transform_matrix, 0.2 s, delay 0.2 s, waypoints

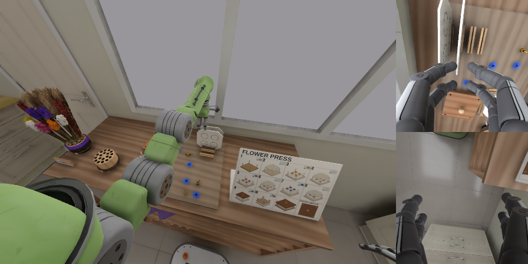R 237 -552 153, 0 0 -100, 98 22 0, 126, tips 18 -74 147, 18 74 147, -18 74 147, -18 -74 147. L 697 145 218, -4 0 -100, -99 -12 4, 16, tips 18 16 147, 18 -16 147, -18 -16 146, -18 16 147. Base. Camera 114 21 752, 69 18 -70, 25 -97 0
right matrix: -0.220 0.975 -0.002 0.237 0.975 0.220 -0.001 -0.552 -0.001 -0.002 -1.000 0.153; gripper: 0.126; thumb: 0.018 -0.074 0.147; index: 0.018 0.074 0.147; middle: -0.018 0.074 0.147; ring: -0.018 -0.074 0.147
left matrix: 0.120 -0.992 -0.038 0.697 -0.993 -0.120 -0.004 0.145 -0.001 0.039 -0.999 0.218; gripper: 0.016; thumb: 0.018 0.016 0.147; index: 0.018 -0.016 0.147; middle: -0.018 -0.016 0.146; ring: -0.018 0.016 0.147
base: 0.000 0.000 0.000

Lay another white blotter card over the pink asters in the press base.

right matrix: -0.222 0.975 -0.001 0.236 0.975 0.222 -0.001 -0.554 -0.001 -0.002 -1.000 0.152
left matrix: 0.119 -0.992 -0.038 0.698 -0.993 -0.119 -0.002 0.144 -0.003 0.038 -0.999 0.219; middle: -0.018 -0.016 0.147
base: 0.000 0.003 -0.094
